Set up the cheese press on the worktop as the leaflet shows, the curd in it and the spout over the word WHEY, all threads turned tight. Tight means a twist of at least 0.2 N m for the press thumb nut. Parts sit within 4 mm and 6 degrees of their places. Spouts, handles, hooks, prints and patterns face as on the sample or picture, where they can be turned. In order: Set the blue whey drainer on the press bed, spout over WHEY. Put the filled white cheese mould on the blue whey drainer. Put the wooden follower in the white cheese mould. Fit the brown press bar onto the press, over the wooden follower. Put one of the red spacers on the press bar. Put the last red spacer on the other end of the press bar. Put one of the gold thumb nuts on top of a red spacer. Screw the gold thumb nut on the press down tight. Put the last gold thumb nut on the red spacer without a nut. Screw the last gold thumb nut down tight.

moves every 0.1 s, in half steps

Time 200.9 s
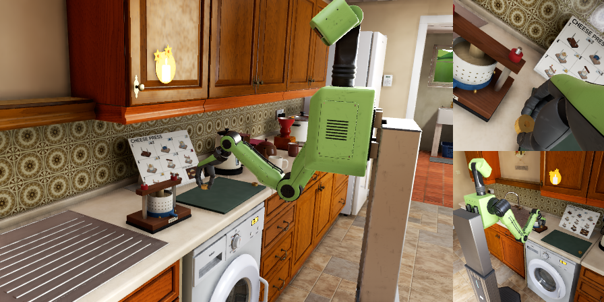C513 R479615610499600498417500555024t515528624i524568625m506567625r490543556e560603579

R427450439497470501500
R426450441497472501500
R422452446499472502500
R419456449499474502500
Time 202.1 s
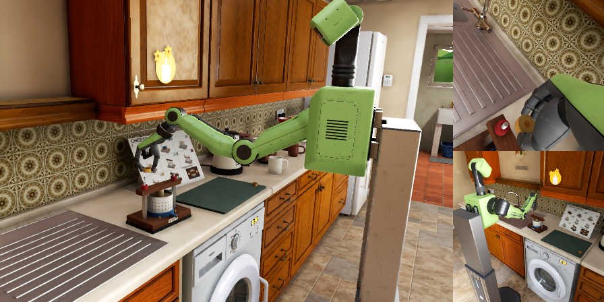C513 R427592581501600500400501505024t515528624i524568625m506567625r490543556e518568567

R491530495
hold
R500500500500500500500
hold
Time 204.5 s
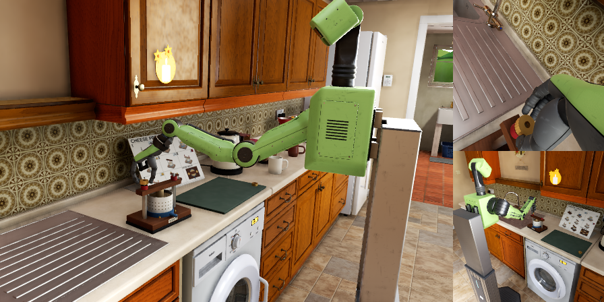C513 R426602577501600501400501500034t515523624i524572625m506571625r490543556e519571565

R500500500t500492500i500506500r500497506
Rr500498508
hold
Rr500500504
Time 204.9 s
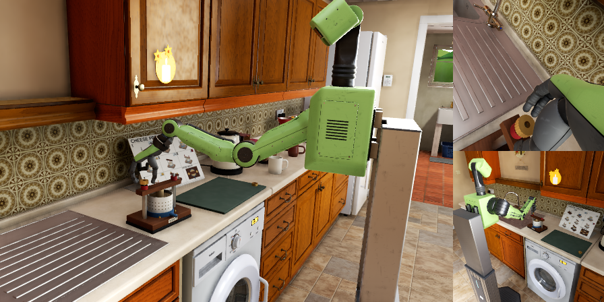C513 R426602577501600501400501500046t514516624i524577625m506578625r490540564e519571565

Ri499501500
hold
hold
R494500498
R489500496
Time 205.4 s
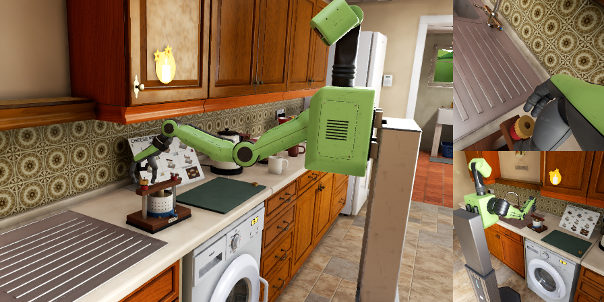C513 R425602577501600501400501500047t514516624i523578625m506578625r490540566e519570565

R480498480500496500500
R474500467500492500500
R464500470
R458500487500502500500t501501500
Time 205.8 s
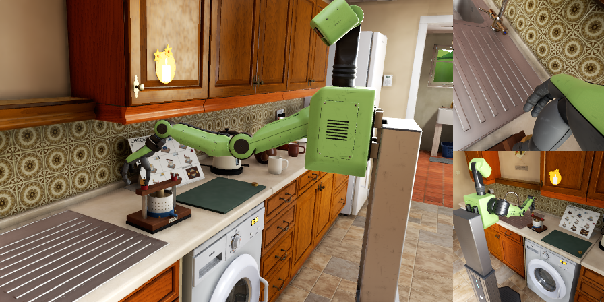C513 R419602572502600501400502497050t515513625i523578625m506578625r490540566e515563564

R459498506499508502500t500503499
R464500523501512503500
R479500539500512504500t498504499
R493500548500512504500t496503500
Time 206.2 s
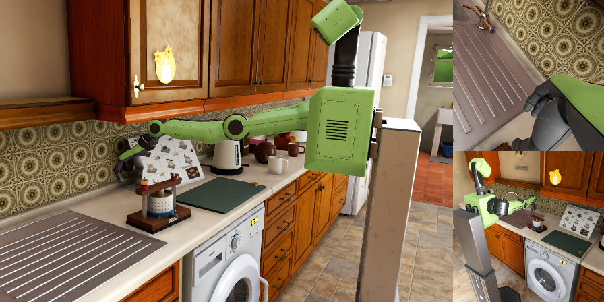C513 R413602576499600501400499505044t518519624i523578625m506578625r490540566e510547568

R514504543500508500500t495500500
R529504532500502496500t495497501
R540506513500498496500t497496501
R542504496501494498500t498494501
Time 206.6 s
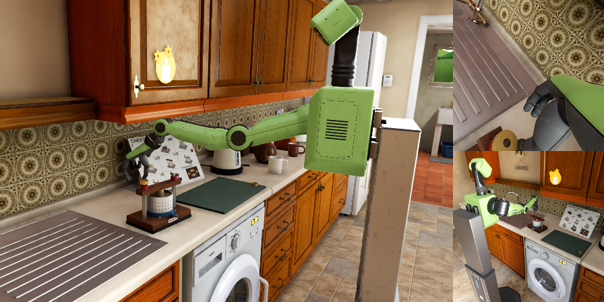C513 R418602582501600501400501506044t512519624i523578625m506578625r490540566e513557570

R536504477500490500500t500494500
R524500464500490500500t502495500
R506500460500490500500t504496500
R489500460500490500500t505499501
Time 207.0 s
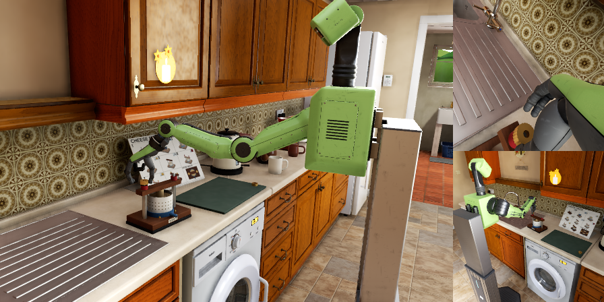C513 R422602575501600501400501499052t513511624i523578625m506578625r490540566e517566565

R474500471t504501501
R465500485500500500500t503503500
R461500503500506500500t501505500
R463500518499512502500t500508500
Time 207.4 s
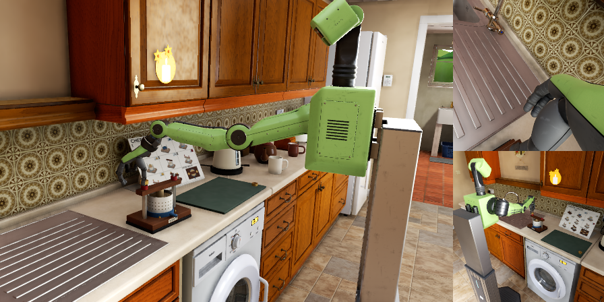C513 R415602572501600501400501500052t519511625i523578625m506578625r490540566e512556565

R477500534499514504500t497508500
R492500546500512504500t495507499
R509502546500506500500t493504499
R527504538501502496500t492500499
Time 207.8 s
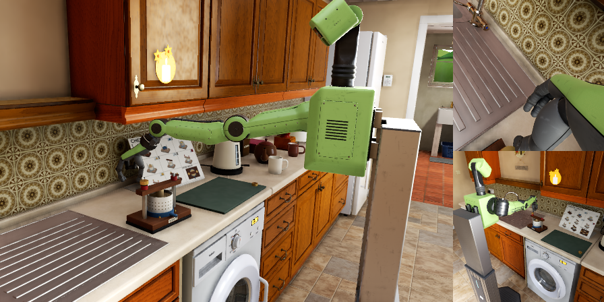C513 R414602580500600501400500507041t516522624i523578625m506578625r490540566e510549569

R540506519500498496500t494496500
R542504496501494498500t497494500
R534500476500492500500t500494501
R523500466500490500500
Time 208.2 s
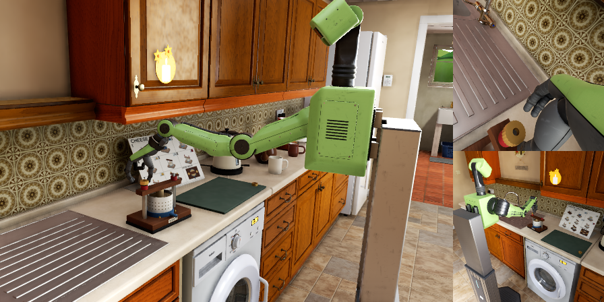C513 R422603579501600501400501503047t510516624i523578625m506578625r490540566e516564568

R508500460500490500500t504496501
R492500459500490500500t506498500
R475500469t506501500
R464500482500500500500
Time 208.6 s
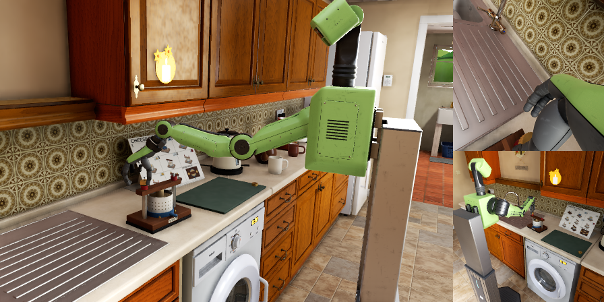C513 R421603573501600501400501497053t515510624i523578625m506578625r490540566e515564564

R460500500500506500500t502506500
R460500515499510502500t500507500
R475498533500512504500t498508500
R490498545500512504500t496506500
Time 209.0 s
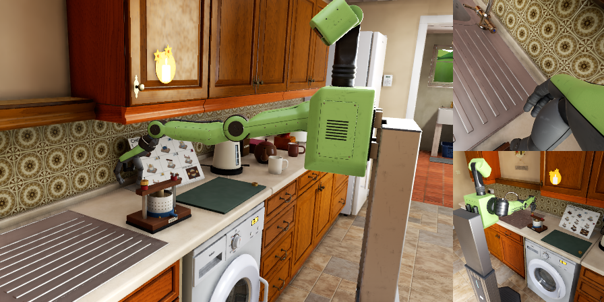C513 R413602576500600501400500504045t520518624i523578625m506578625r490540566e510548567

R509502546500508500500t494503500
R527504538499504497500t494499500
R538506518500498496500t495496500
R541504498501494498500t497493500
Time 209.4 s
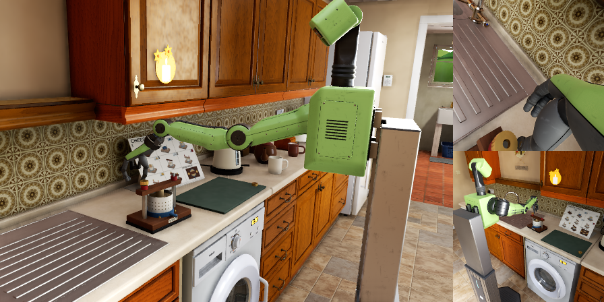C513 R418603582501600501400501506041t512522624i523578625m506578625r490540566e513557570

R537502480500492500500t499492500
R528502465500490500500t501493500
R511500459501490498500t504494500
R494500459501490498500t505497500
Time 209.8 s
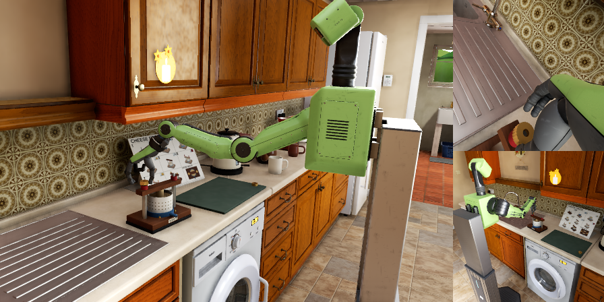C513 R422603575501600501400501499051t512512624i523578625m506578625r490540566e517567566

R478500468500494500500t505500500
R466500481500500500500t504503501
R461500501499506502500t502505501
R462498516499510502500t500506500
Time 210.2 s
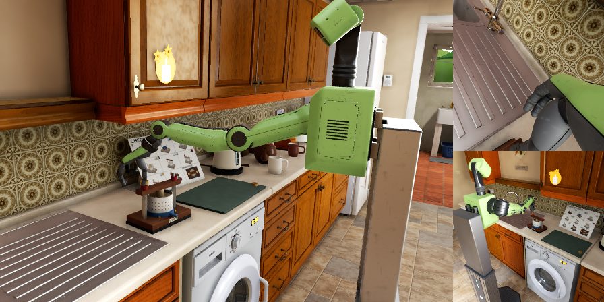C513 R416603572501600501400501500053t519511625i523578625m506578625r490540566e513557565

R474500531501512503500t498507500
R486498544500512504500t495506500
R506502547499508502500t493504500
R525504543499504497500t492500500
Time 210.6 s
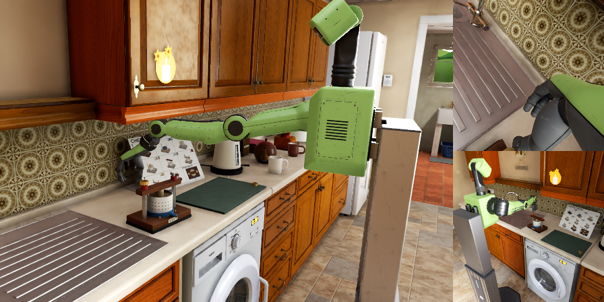C513 R414602580500600501400500507041t517522624i523578625m506578625r490540566e510548569

R541506528500500496500t494497500
R548506509501496498500t496494500
R545502482500492500500t500496500
R537500463500488500500t502497500
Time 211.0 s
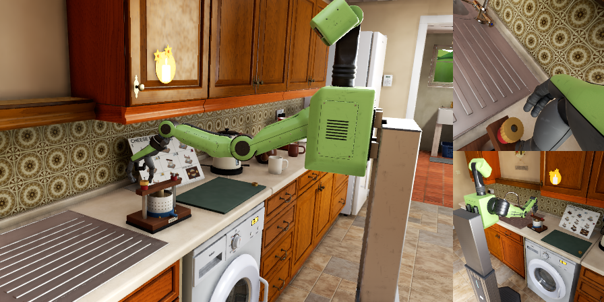C513 R423603580501600501400501504046t513517624i523578625m506578625r490540566e517565568

R526500465501490498500
R513500483501494498500
hold
hold
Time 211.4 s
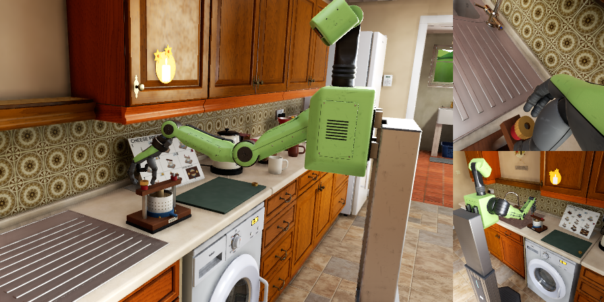C513 R425603577501600501400501500048t514515624i523578625m506578625r490540566e519570565

hold
hold
R496498499
R493498495
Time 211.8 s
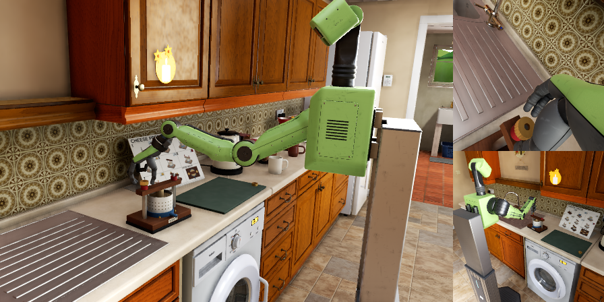C513 R425603577501600501400501500048t515515624i523578625m506578625r490540566e518570565

R483498481500496500500
R474500467500494500500
R464498472
R458500487500502500500
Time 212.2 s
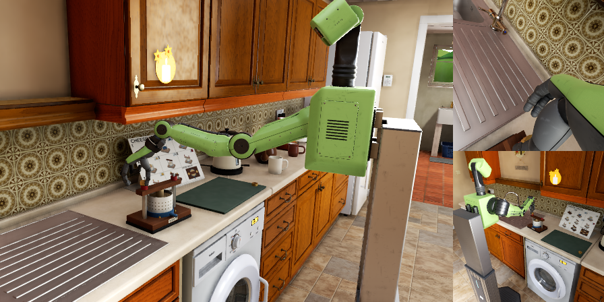C513 R419603572502600501400502497051t516512625i523578625m506578625r490540566e515563564

R457500506499508502500t500504500
R464500523500512504500
R480500537500512504500t498505499
R495500547501512503500
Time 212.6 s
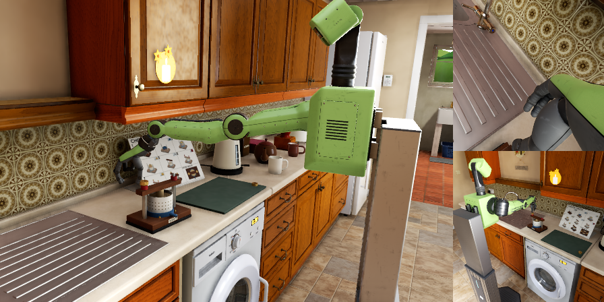C513 R413602576500600501400499505044t518519624i523578625m506578625r490540566e510547568

R514504543500506500500t496501499
R529504532499502497500t495498500
R538506512500498496500t498497501
R540504496501494498500t499493501
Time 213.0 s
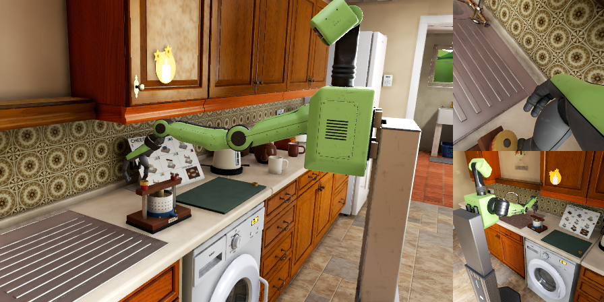C513 R418603582501600501400501506043t513520624i523578625m506578625r490540566e513557570

R534502476500490500500t501494501
R526502465500490500500t503494501
R509500459501490498500t505495501
R490500458501490498500t506499500
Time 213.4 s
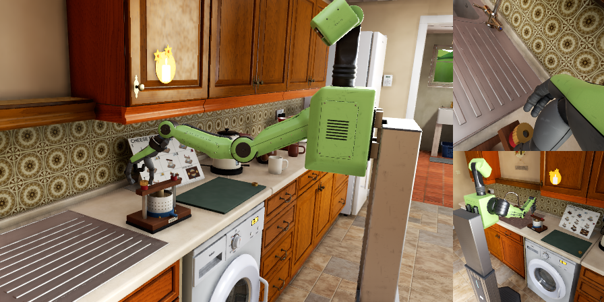C513 R422603575501600501400501498052t513511625i523578625m506578625r490540566e517567565

R473498469t504501500
R463500484500502500500t503503500
R463500503499508502500t501504500
R466498517499510502500t499506500
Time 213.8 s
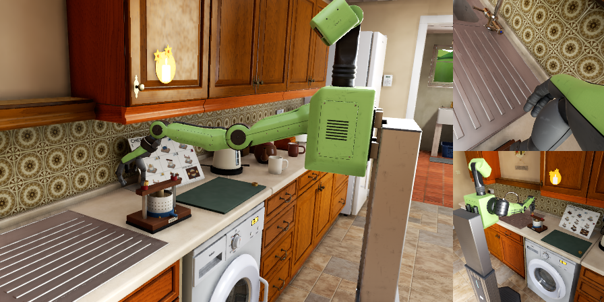C513 R416603572501600501400501499051t519512625i523578625m506578625r490540566e512556566

R478500530500512504500t498505500
R490498543500512504500t495505499
R507504545500508500500t494502499
R524504539t493499500
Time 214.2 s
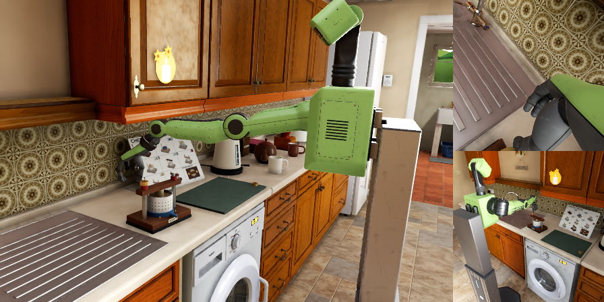C513 R414603580500600501400500507042t517521624i523578625m506578625r490540566e510547570

R537506520500498496500t494496500
R543504499499494497500t496494501
R536500477500492500500t499494500
R526500465500490500500t501495500
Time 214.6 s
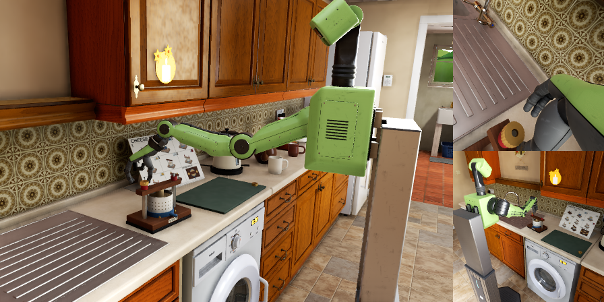C513 R422603580501600501400501503047t510516624i523578625m506578625r490540566e516564568

R510500461501488498500
R494500459501490498500t505499501
R476500468500494500500t505501501
R465500481t505504501
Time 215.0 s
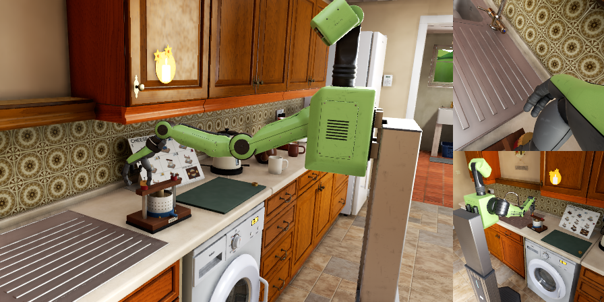C513 R421603573501600501400501497054t513509624i523578625m506578625r490540566e515564565

R460500498499506502500t504507500
R460500515499512502500t501510500
R473500533500512504500t499509499
R488498545500512504500t497507499
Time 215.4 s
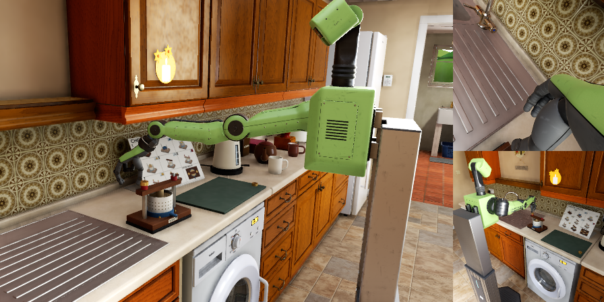C513 R413603576500600501400499504044t519519624i523578625m506578625r490540566e510548567

R508502543499508502500t496503499
R524500534499504497500t495499500
R536504518500498496500t497497500
R540504502501494496500t498493501
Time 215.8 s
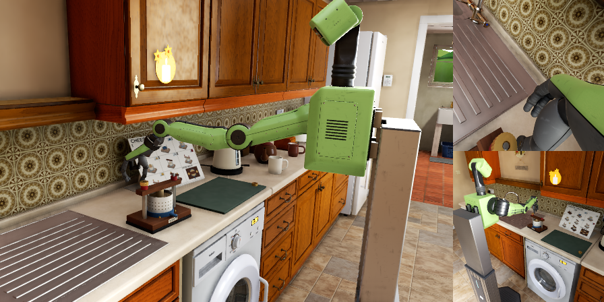C513 R418603582501600501400501506040t513523623i523578625m506578625r490540566e513556570

R537504482501492498500t500491501
R530502466500490500500t501490501
R513502458500490500500t504492501
R496500454500490500500t505496501
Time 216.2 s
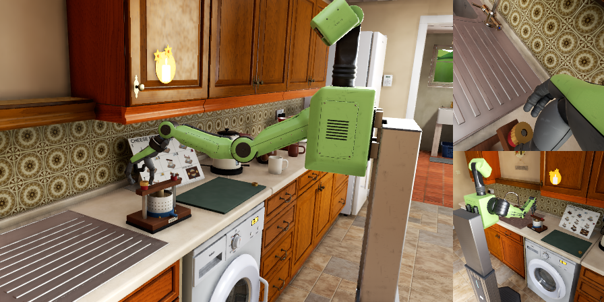C513 R422603576501600501400501499052t513511624i523578625m506578625r490540566e517567566

R478500460500492500500t504499500
R464500472t503502500
R456498492499504502500t501504500
R455496511499512508500t499504500
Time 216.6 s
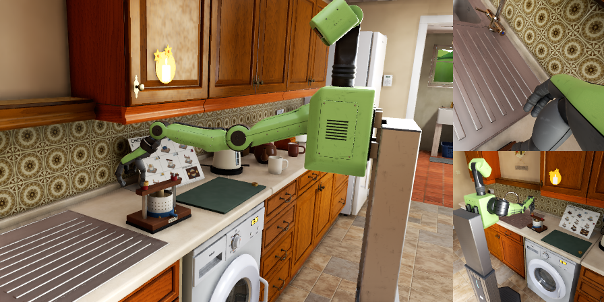C513 R415603571500600501400500499050t516513625i523578625m506578625r490540566e512556565

R467496533498516510500t499503500
R483498551499516508500t499502500
R504500559501512503500
R526504550501506492500
